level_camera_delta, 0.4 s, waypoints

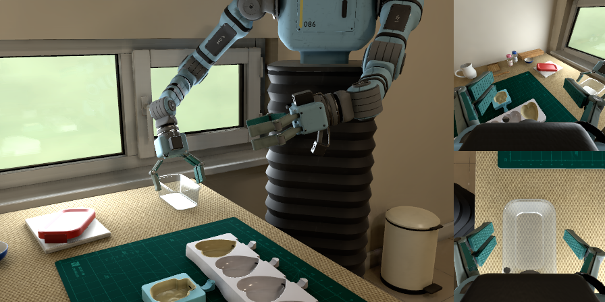R -134 401 1146, 23 89 -38, -86 0 -51, 120. L 42 176 826, -97 25 0, -1 0 100, 120. Camera 456, 0 25 97, 100 1 0

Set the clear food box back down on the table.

R499449500500500500500 L500500500
